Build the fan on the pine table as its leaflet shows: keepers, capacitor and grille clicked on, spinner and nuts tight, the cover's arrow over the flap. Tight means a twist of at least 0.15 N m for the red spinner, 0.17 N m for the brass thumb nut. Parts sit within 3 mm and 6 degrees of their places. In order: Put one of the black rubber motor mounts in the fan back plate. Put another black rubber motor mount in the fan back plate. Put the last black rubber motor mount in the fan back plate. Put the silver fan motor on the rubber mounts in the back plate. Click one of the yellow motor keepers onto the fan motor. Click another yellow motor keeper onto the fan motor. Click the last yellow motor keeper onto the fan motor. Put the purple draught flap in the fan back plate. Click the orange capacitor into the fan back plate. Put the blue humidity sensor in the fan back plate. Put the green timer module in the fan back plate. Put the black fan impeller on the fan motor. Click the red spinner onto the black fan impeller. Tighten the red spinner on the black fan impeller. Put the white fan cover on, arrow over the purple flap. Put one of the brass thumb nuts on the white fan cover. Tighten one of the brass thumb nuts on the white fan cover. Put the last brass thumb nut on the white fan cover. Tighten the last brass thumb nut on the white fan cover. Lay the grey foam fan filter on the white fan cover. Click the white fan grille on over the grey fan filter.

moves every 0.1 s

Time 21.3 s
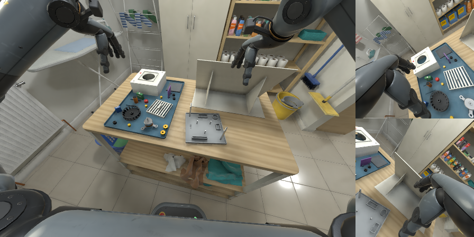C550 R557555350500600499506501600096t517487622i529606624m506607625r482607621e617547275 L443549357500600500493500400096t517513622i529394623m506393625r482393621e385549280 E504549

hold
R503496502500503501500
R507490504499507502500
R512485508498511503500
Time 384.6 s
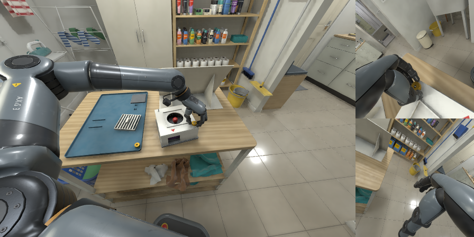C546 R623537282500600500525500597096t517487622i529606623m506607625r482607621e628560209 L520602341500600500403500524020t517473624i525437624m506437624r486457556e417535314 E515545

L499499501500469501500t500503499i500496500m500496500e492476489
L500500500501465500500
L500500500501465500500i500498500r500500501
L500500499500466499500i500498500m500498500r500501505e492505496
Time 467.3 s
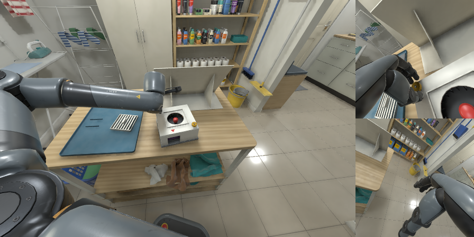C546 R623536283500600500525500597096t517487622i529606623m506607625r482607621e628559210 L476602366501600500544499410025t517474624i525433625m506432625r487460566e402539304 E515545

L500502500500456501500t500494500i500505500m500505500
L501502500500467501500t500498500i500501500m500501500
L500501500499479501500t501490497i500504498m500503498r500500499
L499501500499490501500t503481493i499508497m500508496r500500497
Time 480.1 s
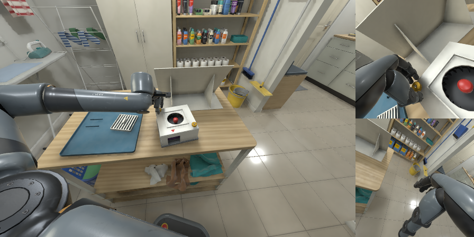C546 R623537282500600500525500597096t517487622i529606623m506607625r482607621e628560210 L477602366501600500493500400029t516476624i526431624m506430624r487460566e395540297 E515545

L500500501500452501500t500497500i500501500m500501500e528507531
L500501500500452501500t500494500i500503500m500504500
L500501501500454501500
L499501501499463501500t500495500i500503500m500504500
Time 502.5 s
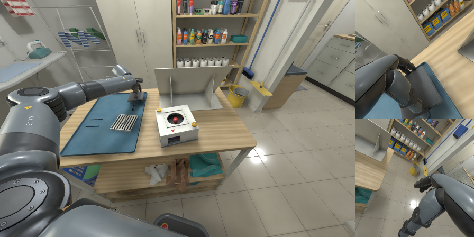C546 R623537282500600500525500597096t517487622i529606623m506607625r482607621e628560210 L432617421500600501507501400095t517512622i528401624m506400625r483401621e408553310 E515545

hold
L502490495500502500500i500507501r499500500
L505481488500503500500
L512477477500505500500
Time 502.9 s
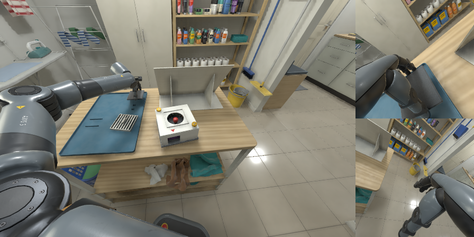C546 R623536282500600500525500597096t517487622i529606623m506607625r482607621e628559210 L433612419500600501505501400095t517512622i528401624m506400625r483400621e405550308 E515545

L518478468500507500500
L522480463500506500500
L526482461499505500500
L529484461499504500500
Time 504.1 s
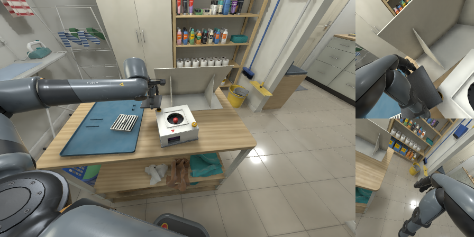C546 R623537282500600500525500597096t517487622i529606623m506607625r482607621e628560210 L472593372500600501500501400095t517512622i528401624m506400625r483400621e395539296 E515545

L541492470499493500500e519500521
L542495472499491500500e526501526
L542498474499489500500t500488503i500507501m500502499e531504529
L539506478499488500500
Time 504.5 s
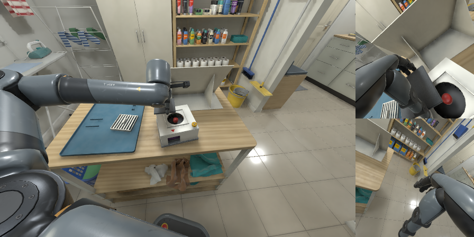C546 R623537282500600500525500597096t517487622i529606623m506607625r482607621e628560210 L490590360500600500514500401095t517512622i528401624m506400625r483400621e405540307 E515545

L534513483500489500500
L522517490500493500500
L510517496499497500500
L502511498
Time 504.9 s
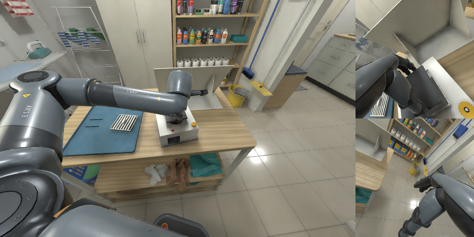C546 R623537282500600500525500597096t517487622i529606623m506607625r482607621e628560210 L500597355500600500525500403095t516511622i528401624m506399624r483400621e415544315 E515545

L500504499
hold
hold
L500504499500499500500
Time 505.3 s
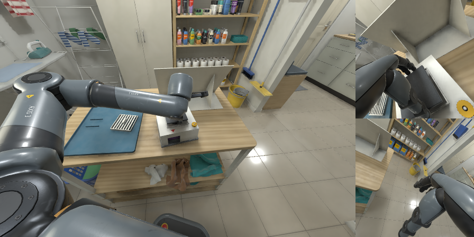C546 R623537282500600500525500597096t517487622i529606623m506607625r482607621e628560210 L500598355500600500525500403095t516511622i528401624m506399624r483400621e416545315 E515545

L501508498
L501508498500499501500
L500506499t502488503i500507501r499501500
L500505500
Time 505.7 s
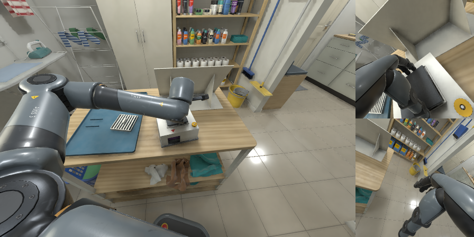C546 R623537282500600500525500597096t517487622i529606623m506607625r482607621e628560210 L501601354499600500527500404095t516511622i528401624m506399624r483400621e417547316 E515545

L500505500t501491502i500506501
Lt500497501i500502501m500501500r499500500
Lt499501500i500499500m500499500
Lt499501499i500499500m500498500r500498500
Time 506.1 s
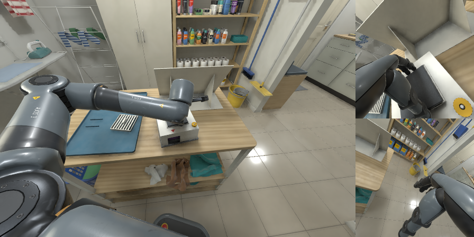C546 R623537282500600500525500597096t517487622i529606623m506607625r482607621e628560210 L501602354499600500527500404096t517513622i529399624m506399624r483400621e417547316 E515545

Lt499501499i500498500m500498500r500497500
Lt499503498i500498500m500497500r500497500
Lt500507497i500497500m500494500r499493499
Lt500505497i501493498m500493499
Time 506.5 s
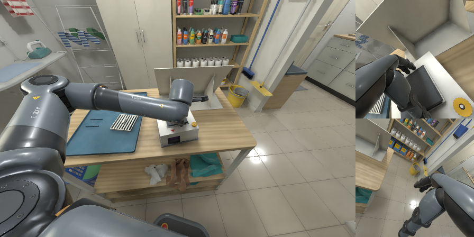C546 R623537282500600500525500597096t517487622i529606623m506607625r482607621e628560210 L501602354499600500527500404096t516518619i529396624m506394624r482394621e417547316 E515545

Lt501501499i501494498m500495499
Lt501497501i500497499m500498500
Lt501496502
hold
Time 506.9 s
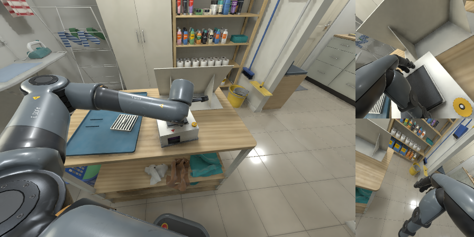C546 R623537282500600500525500597096t517487622i529606623m506607625r482607621e628560210 L501602354499600500527500404096t517515620i529391622m506390624r482391620e417547316 E515545

Lt500499501
hold
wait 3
L499500502
L499500503
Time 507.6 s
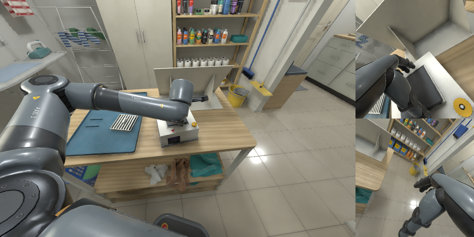C546 R623537282500600500525500597096t517487622i529606623m506607625r482607621e628560210 L501602354499600500527500404096t517515621i529392622m506390624r482391620e417547316 E515545

L499498501
L500494499
L501490498
L501489497e499491499
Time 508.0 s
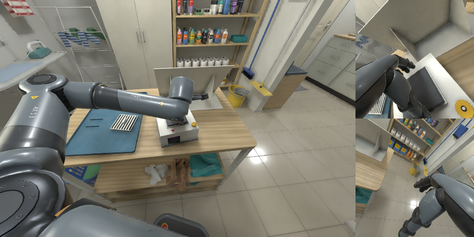C546 R623537282500600500525500597096t517487622i529606623m506607625r482607621e628560210 L501600354499600500527500404096t517515621i529392622m506390624r482391620e417546315 E515545

L500493498e498492499
Le500498500
hold
hold
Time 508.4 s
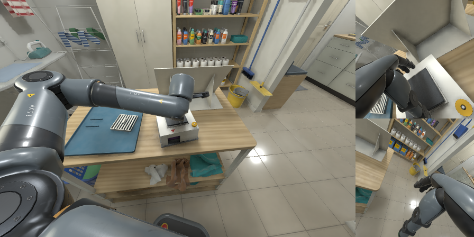C546 R623537282500600500525500597096t517487622i529606623m506607625r482607621e628560210 L501598354499600500527500404096t517515621i529392622m506390624r482391620e417544315 E515545

L497504498
L494508497
L495510498
L498509500
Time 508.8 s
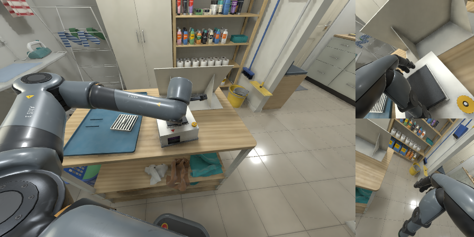C546 R623537282500600500525500597096t517487622i529606623m506607625r482607621e628560210 L499600353499600500527500404096t517515621i529392622m506390624r482391620e415546315 E515545

L499506502
L499502503
L499500504
L499499504
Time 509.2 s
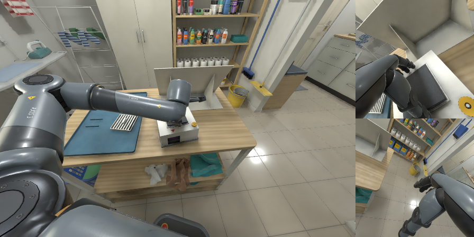C546 R623537282500600500525500597096t517487622i529606623m506607625r482607621e628560210 L499602354499600500527500404096t517515621i529392622m506390624r482391620e415546315 E515545

hold
hold
L501499498
L501498497
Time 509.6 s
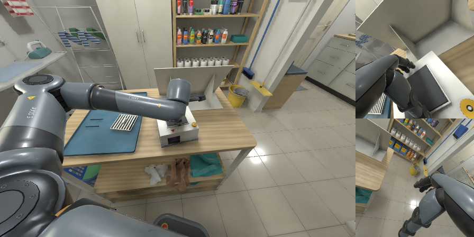C546 R623537282500600500525500597096t517487622i529606623m506607625r482607621e628560210 L499602354499600500527500404096t517515621i529392622m506390624r482391620e415546315 E515545

L501495496
L500492497
L500491498
L500492499
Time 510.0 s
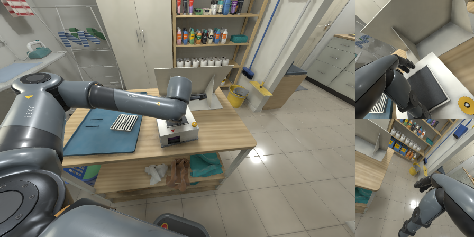C546 R623537282500600500525500597096t517487622i529606623m506607625r482607621e628560210 L499599353499600500527500404096t517515621i529392622m506390624r482391620e415545315 E515545

L500495500
hold
hold
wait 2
Li500501500m500501500r501508502
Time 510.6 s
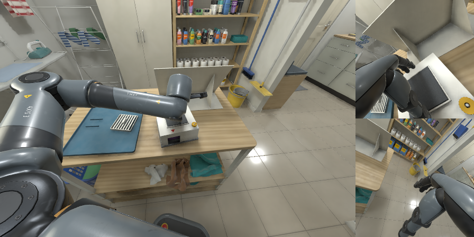C546 R623537282500600500525500597096t517487622i529606623m506607625r482607621e628560210 L499598353499600500527500404096t517515621i529392622m506390624r482391620e415545314 E515545

Lt500499501i500501501r503537498
Lt500498501i500502501m500502501r505564473
Lm500502501r504556453
Lr502531451
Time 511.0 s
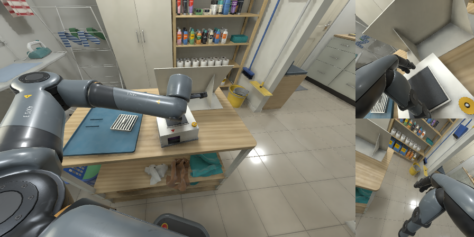C546 R623537282500600500525500597096t517487622i529606623m506607625r482607621e628560210 L499598353499600500527500404096t517513622i529393623m506392624r487453597e415545314 E515545

hold
hold
Lr500500496
hold
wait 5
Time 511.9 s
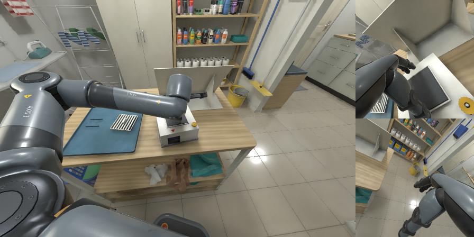C546 R623537282500600500525500597096t517487622i529606623m506607625r482607621e628560210 L499598353499600500527500404096t517513622i529394623m506393625r487460567e415545314 E515545

L494492501501497500500t500495501i500503501m500501500
L487486502501493500500t500487502i499511502m500507500
L478488503500489500500t500482501i498516501m500512500
L470494504500485500500t499485501m500512500
